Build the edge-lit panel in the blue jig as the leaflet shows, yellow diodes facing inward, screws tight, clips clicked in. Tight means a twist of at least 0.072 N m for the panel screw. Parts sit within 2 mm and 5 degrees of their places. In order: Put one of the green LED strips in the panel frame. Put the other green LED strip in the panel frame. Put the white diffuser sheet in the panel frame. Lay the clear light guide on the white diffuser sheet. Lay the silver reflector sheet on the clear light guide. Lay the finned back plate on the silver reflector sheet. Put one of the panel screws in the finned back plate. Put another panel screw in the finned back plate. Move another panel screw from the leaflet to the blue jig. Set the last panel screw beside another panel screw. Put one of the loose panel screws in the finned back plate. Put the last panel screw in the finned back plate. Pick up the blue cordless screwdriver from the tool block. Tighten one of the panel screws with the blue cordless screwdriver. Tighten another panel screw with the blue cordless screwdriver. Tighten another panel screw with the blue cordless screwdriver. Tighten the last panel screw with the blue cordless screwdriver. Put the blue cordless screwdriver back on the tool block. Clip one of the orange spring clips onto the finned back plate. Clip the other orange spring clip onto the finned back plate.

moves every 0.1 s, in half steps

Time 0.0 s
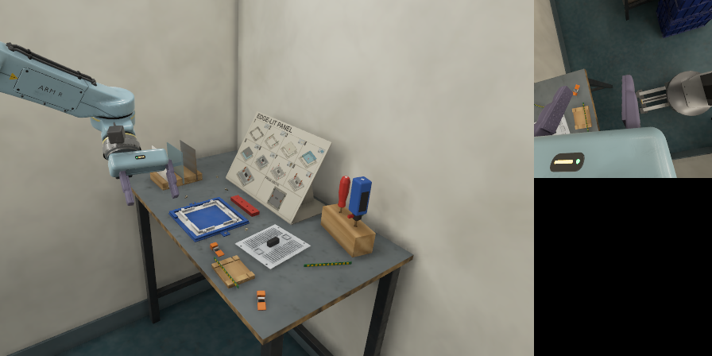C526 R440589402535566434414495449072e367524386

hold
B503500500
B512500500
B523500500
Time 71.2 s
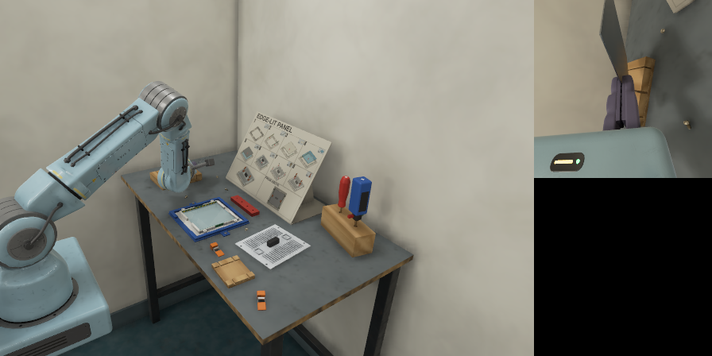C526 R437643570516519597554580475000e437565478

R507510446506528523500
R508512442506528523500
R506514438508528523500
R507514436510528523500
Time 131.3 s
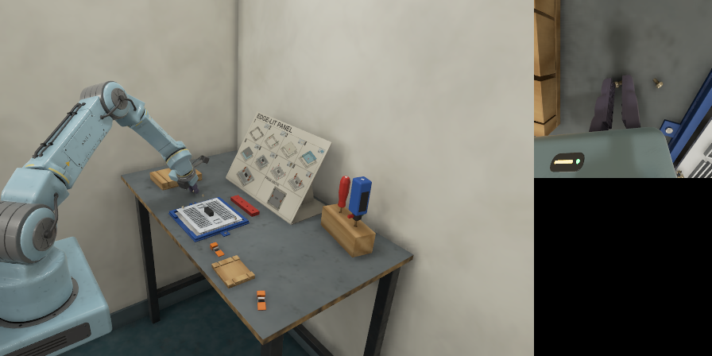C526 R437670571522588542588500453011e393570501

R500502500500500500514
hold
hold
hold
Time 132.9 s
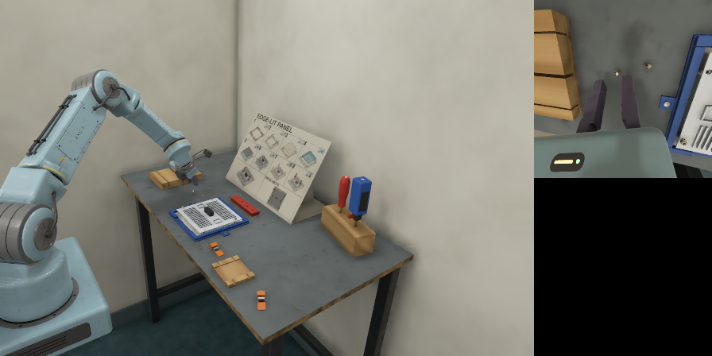C526 R437661568522588542571515431022e389563498

R500500500524596545500
R500500500524596545500
R500500500524596545500
R500500500521592543500
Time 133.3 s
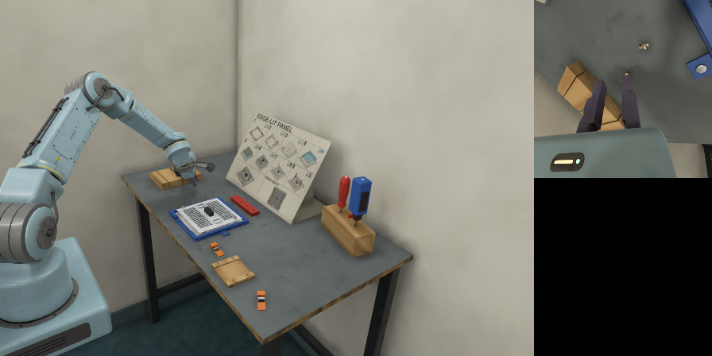C526 R437661568522588542500544410022e384565500

R500500500521592543500
R500500502521592543500
R500500500521590541500
R498500500521588541500
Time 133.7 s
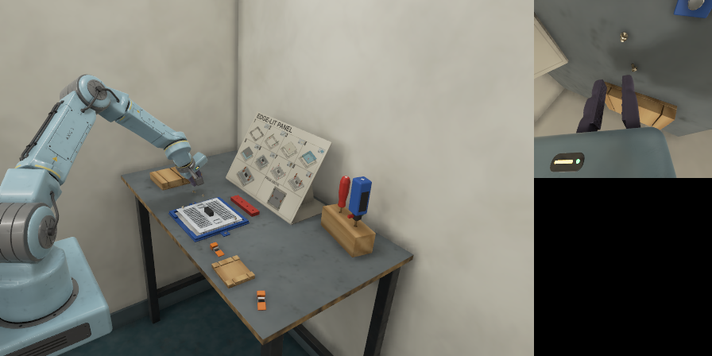C526 R437661568522588542432544442022e380567501

R500500500521588541500
R505502493512566534500e489512506
R509504484500534524500
R515504481489512518500
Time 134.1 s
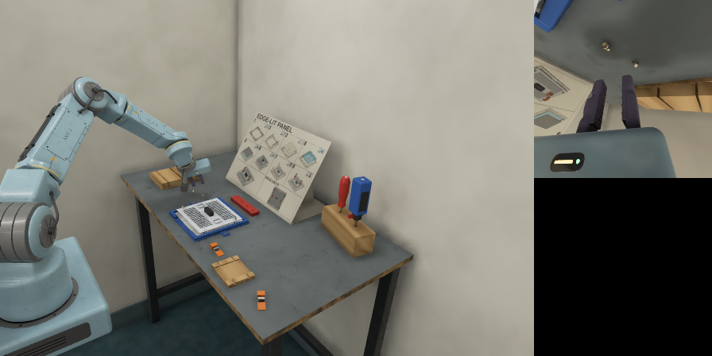C526 R438661566519590540405526485022e378569502

R519504481483506521500
R515506483482506523500
R515506483482508525500
R514506485483506521500
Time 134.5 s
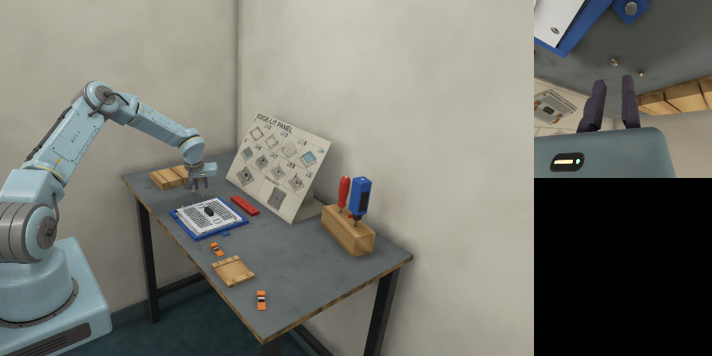C526 R442662563505596527401508488022e386572503

R510504488488504514500
R503502493493504507500
R502500498496502503500
R500500500
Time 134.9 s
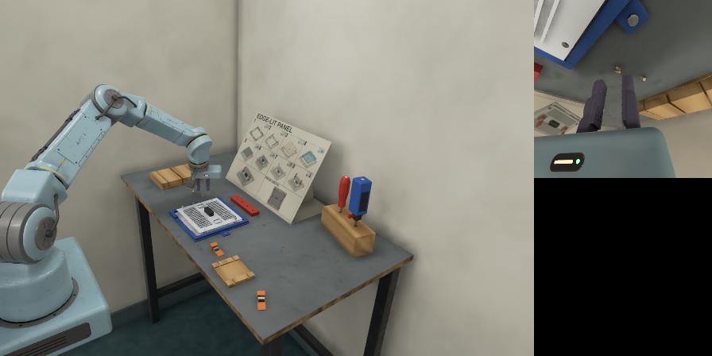C526 R443663561498598521400500490022e390574503

hold
hold
R499514506500498500500
R500536512500494500500
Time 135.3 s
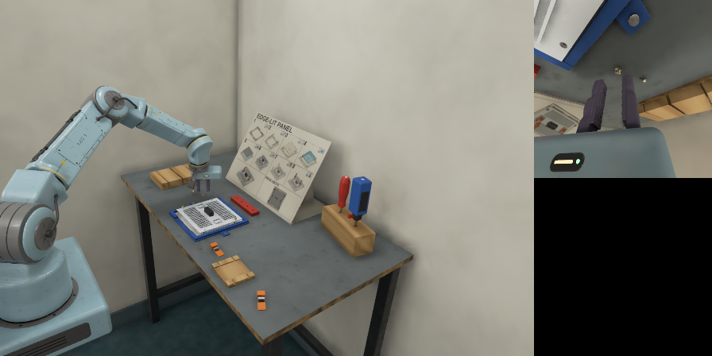C526 R443665562498598521401500489022e391575504

R504544513500494500500
R505534507
R504516501
R502506500
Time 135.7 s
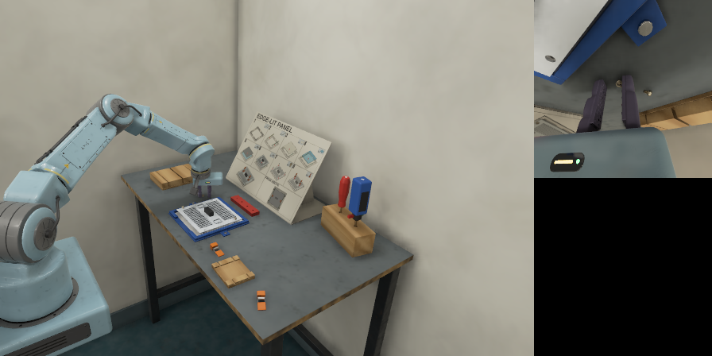C526 R444671563498598521401500487022e393581505

hold
hold
R500500500500498500478
hold
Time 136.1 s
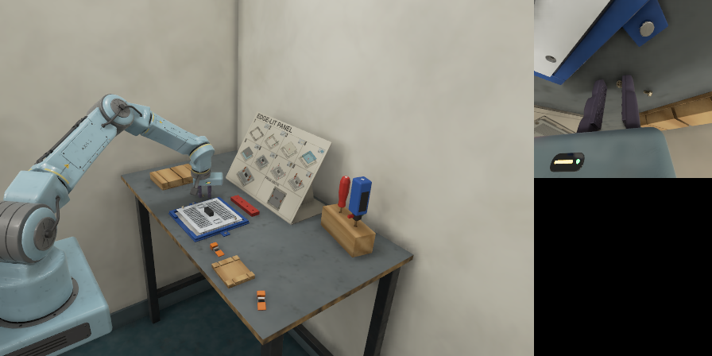C526 R444671563498598521401501486019e393581505

hold
hold
hold
hold
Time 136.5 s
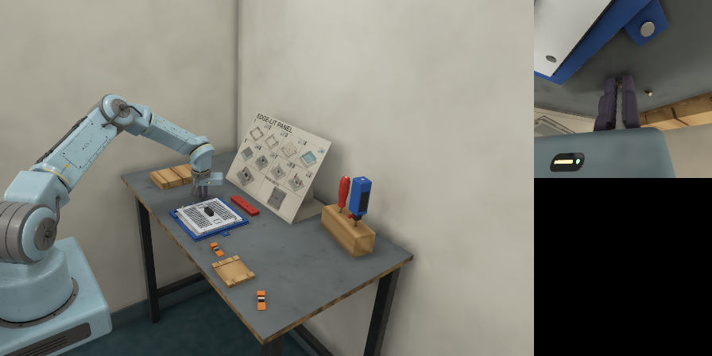C526 R444671563498598521401501486008e393581505

R500498500
R500488500
R500478500
R500480500497496494500
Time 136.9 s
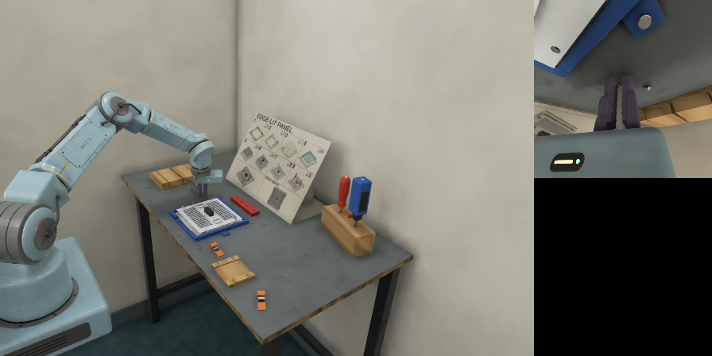C526 R444668563498598521401501486007e393579505

R502490498492490489500
R503492495487484482500
R505488495482480479500
R503488493480478477500
